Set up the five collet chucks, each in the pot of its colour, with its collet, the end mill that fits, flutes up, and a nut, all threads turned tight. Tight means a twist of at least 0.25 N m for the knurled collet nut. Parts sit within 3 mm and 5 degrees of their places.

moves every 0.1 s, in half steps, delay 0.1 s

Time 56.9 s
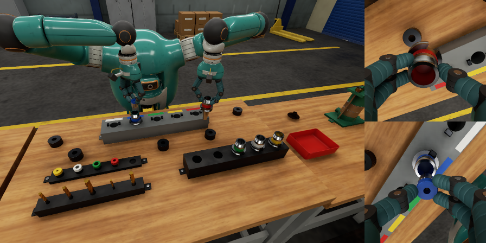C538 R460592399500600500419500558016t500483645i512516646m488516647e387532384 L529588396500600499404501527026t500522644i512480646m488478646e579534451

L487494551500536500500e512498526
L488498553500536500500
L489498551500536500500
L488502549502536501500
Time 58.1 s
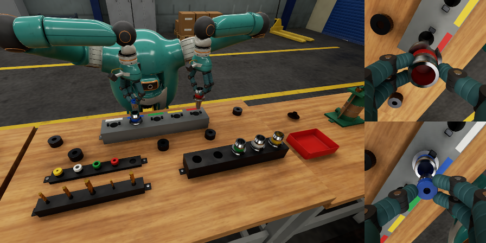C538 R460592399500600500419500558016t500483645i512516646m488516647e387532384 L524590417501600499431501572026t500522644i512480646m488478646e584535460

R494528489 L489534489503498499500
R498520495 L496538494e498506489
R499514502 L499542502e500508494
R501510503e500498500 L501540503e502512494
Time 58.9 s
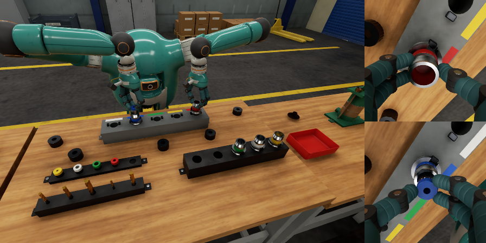C538 R459599397501600502419500558016t500483645i512516646m488516647e385536383 L521607416501600501430500571026t500522644i512480646m488478646e584539455

hold
L500500500
hold
hold
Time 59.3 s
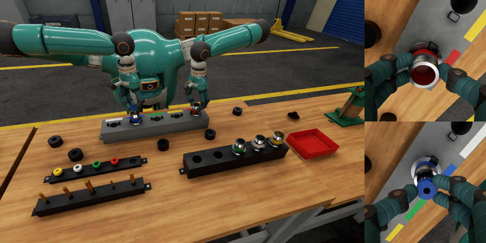C538 R459599397501600502419500558016t500483645i512516646m488516647e385536383 L522609416501600501430500571026t500522644i512480646m488478646e584540454

R500512500
R500520500
R500518500
R500512500
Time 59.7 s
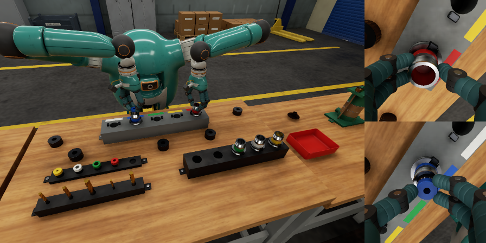C538 R459601397501600502419500559016t500483645i512516646m488516647e385537382 L522609416501600501430500571026t500522644i512480646m488478646e584540454

hold
hold
R500500500
hold
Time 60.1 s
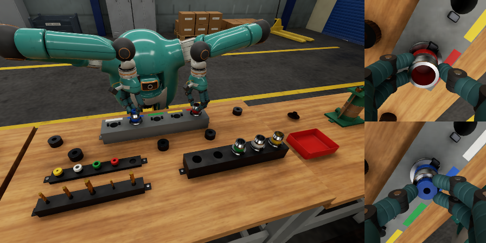C538 R459603397501600502419500559016t500483645i512516646m488516647e385538382 L522609416501600501430500571026t500522644i512480646m488478646e584540454

Rt500509497i500493498m500493497 L500502500t500479491i500515495m500519493
Rt500503499i500498499m500497499 L500500500t500493498i500505499m500507499
R500498500t500499500i500501500m500501500 Lt500501500i500499500m500499500
Rt500498500i500502500m500502500 Lt500502500i500498500m500498500
Rt500497500i500503500m500503500 Lt500503500i500497500m500497500
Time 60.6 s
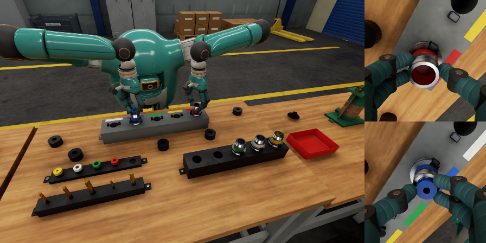C538 R459603397501600502419500558019t500481646i512518647m488517647e385538382 L522609416501600501430500571030t500524645i512478646m488476647e584540454

Rt500496500i500504500m500504500 L500500500t500503500i500496500m500496500
R500496500t500496500i500504500m500504500 L500496500t500505500i500494500m500496500
R500482500 L500478500
R499470497500498500500 L500462500
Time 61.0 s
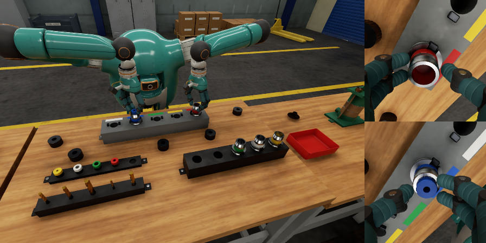C538 R459602397501600502419500558027t500477646i512522647m488522647e385538382 L522608416501600501430500571039t500528645i512473646m488472647e584540454

R494472481500496500500 L499470502
R490482460500496500500
R484498434500494500500 Lt500500501
R482512414498492499500e477518500
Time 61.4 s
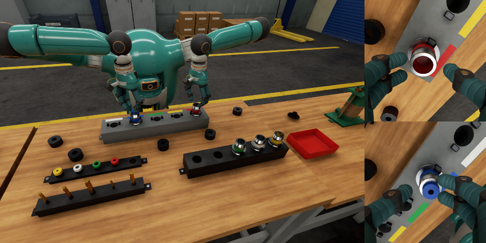C538 R457597391501600502417500556029t500476646i512522647m488522647e383537383 L521603416501600500430500571042t500530645i512471646m488471647e584539455

R478524406497492501500
R478532406497492501500
R477538403498492499500
R478542406498492499500
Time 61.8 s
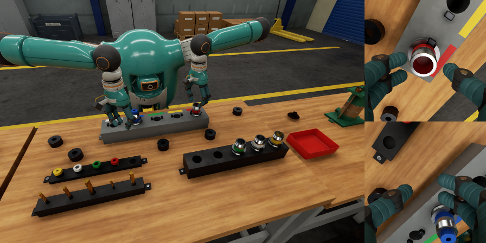C538 R452604368501600501414500550029t500476646i512522647m488522647e378544381 L521603416501600501430500571042t500530646i512471646m488471647e584539455

R481546416497492501500
R485546428497492501500
R489540451498494499500
R494532472e501512496
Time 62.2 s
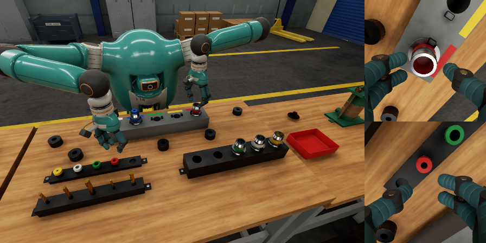C538 R448613352501600501411500546029t500476646i512522647m488522647e379551379 L521603416501600501430500571042t500530646i512471646m488471647e584539455

R498518489498498499500e505502498
hold
hold
hold
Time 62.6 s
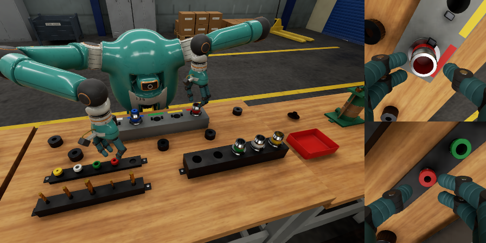C538 R448616350501600500411501545029t500476646i512522647m488522647e379551379 L521603416501600501430500571042t500530646i512471646m488471647e584538455

R498518499500502500500
R498536499
R497540501
R499532502
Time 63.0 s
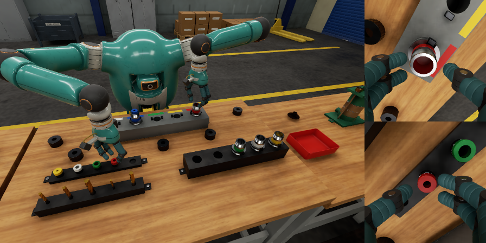C538 R448621350501600500411500545029t500476646i512522647m488522647e379553379 L521603416501600501430500571042t500530646i512471646m488471647e584539455

R500518500
hold
R500500500
hold
Rt500505500i500495500m500495500 L503500499
Rt500506500 L511494494500494500500
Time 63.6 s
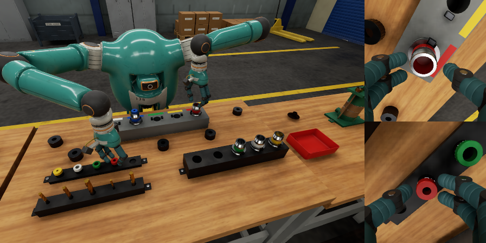C538 R448624350501600500411501545029t500477646i512522647m488522647e379555378 L521603416501600501430500571042t500530646i512471646m488471647e584538455

Rt500506500i500495500m500495500 L520488486500488500500
Rt500506500i500495500m500494500 L528486483500484500500
Rt500501500i500494500m500494500 L533488481500480500500
Rt500504499i500497499m500497499 L538490478500478500500
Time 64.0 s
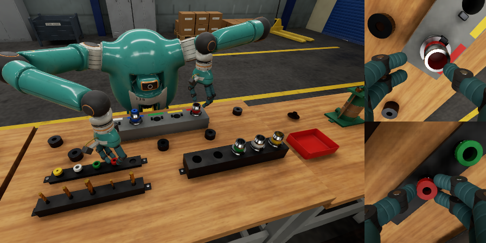C538 R448624350501600500411501545018t500482646i512517647m488517647e379555378 L526601413501600501423500564042t500530646i512471646m488471647e585539457

Rt500508496i500495497m500495497 L542492475500478500500
Rt500514494i500493496m500493496 L542492473500476500500
Ri500492497m500492497 L544492474500476500500
Ri500491497m500491497 L544494474498478499500e502498511
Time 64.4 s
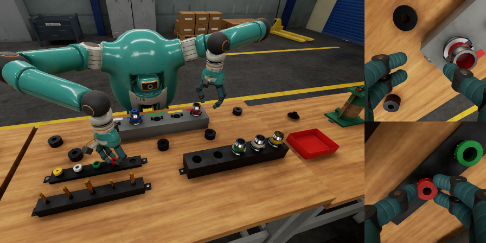C538 R448624350501600500411501545016t500483645i512517646m488517646e379555378 L536599407500600501413500550042t500530646i512471646m488471647e587540461

R500496500 L544494474498476499500
R500482500m500490497 L543492471500476500500
R504468501 L543494471500476500500
R517466513 L544496474498476499500
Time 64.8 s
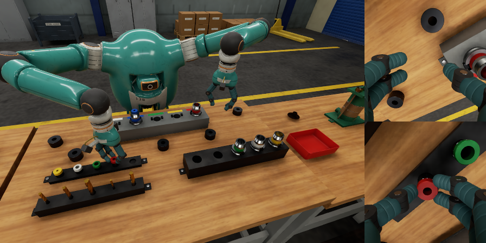C538 R448621351501600500411501545016t500484645i512517646m488517647e379554378 L547597400500600501405499531042t500530646i512471646m488471647e588541462

R531468527 L544496474498478499500
R548468542 L544496474500478500500
R563464554e543474495 L542496473500476500500
R568466558e551470496 L544498474501476498500
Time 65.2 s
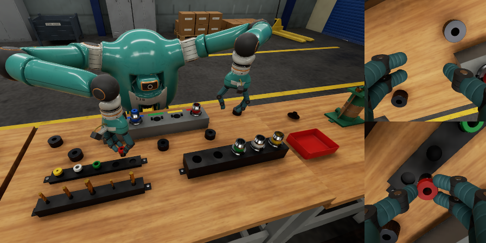C538 R456614358501600500411501545016t500484645i512517646m488517647e383551378 L556597395500600501401499516042t500530646i512471646m488471647e588542463

R571466561 L544498474501478498500
R573466562 L542498473498476499500
R571470561 L542498473498476499500
R573470560 L544496474498478499500
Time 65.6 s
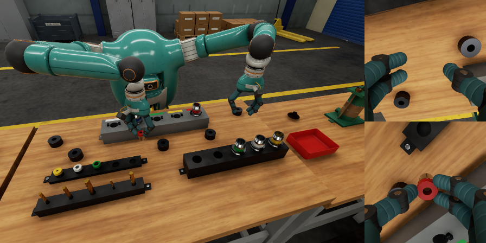C538 R472607371500600500411500545016t500484645i512517646m488517647e395546377 L565596389500600501400500497042t500530646i512471646m488471647e588542461

R573470562 L544498474500476500500
R573472562 L544500474500476500500
R573472562 L543500471498476499500
R575472563501502498500e577474523 L543500471498476499500e492498482
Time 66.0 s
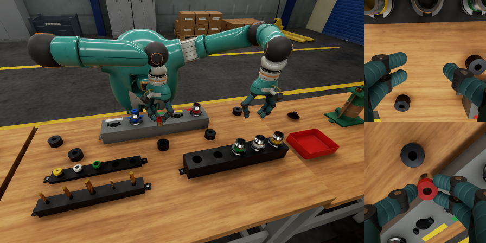C538 R488601385500600500411500545016t500484645i512517646m488517647e411542379 L575596383500600500402500479042t500530646i512471646m488471647e587543458

R575474563 L544500474500476500500e490496481
R573476562 L542500473498478499500
R572476564 L542504473498478499500
R573478562500500500500 L542504473500478500500
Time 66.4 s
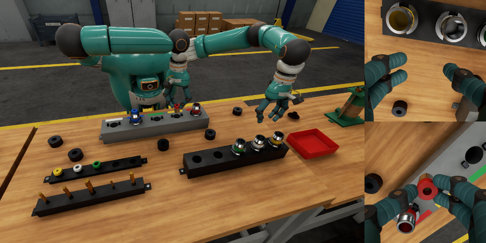C538 R504595400501600501411500546016t500484645i512517646m488517647e428537385 L585596377500600500407499462042t500530646i512471646m488471647e585543453

R575478563 L542504475500478500500
R570484559 L536508477499480497500
R560490551 L531510482499482497500
R543500538 L523512485500486500500
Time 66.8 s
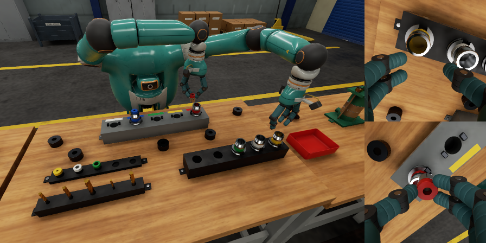C538 R520591413500600501411500546016t500484645i512517646m488517647e445535394 L594597372500600499415500448042t500530646i512471646m488471647e582545447

R527506523 L515512489500488500500
R514506509 L508506495
hold
L500500500
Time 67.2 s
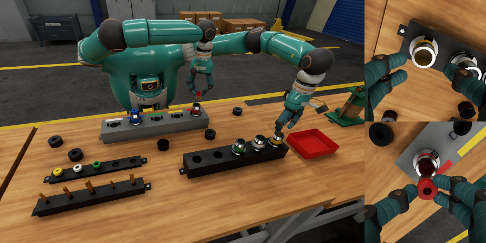C538 R525592418501600501411500546016t500484645i512517646m488517647e452535399 L597599370500600500419500442042t500530646i512471646m488471647e581546444

hold
R498502499 L500502500
R495514492502500501500 L500514500
R492526486503500503500 L499528502
R494528489 L500538500
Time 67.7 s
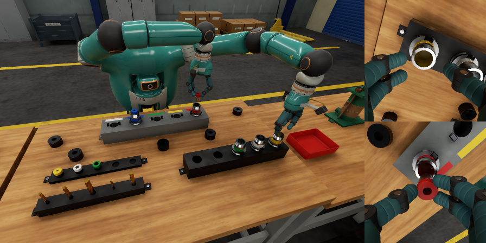C538 R524594416500600502411499546016t500484645i512517646m488517647e451536398 L597601371500600499419500442042t500530646i512471646m488471647e581547444

R498524495502500501500 L500540500
R501522498 L500534500
R500522500 L500524500
R499522502 L500512500
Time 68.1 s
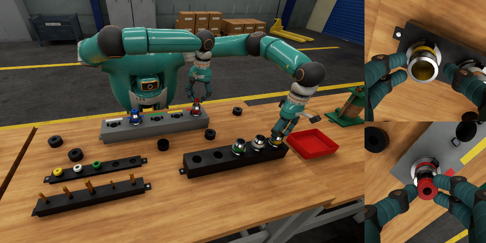C538 R524599415499600503411498546016t500484645i512517646m488517647e451539397 L597609371500600500419500442042t500530646i512471646m488471647e583550444

R499518502
R500510500
hold
R500500500
